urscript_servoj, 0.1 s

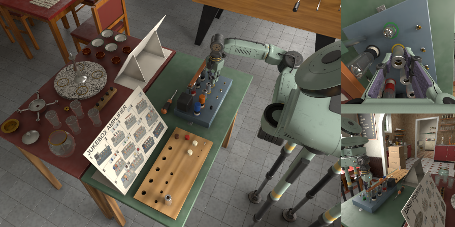R joints 90 103 -81 104 105 -96 -54, 614 -284 90, 0 0 -100, -94 34 0, 26. Torso joints 621. Base. Camera 303 780 1189, 29 -53 -79, -89 -46 -2
servoj([1.5703, 1.8031, -1.4085, 1.8136, 1.8376, -1.6681, -0.9508])
rq_move(199)
set_torso([0.621])
set_base([0.000, 0.000, 0.0000])

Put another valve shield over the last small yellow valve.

servoj([1.5707, 1.7969, -1.4135, 1.8175, 1.8306, -1.6640, -0.9500])
rq_move(224)
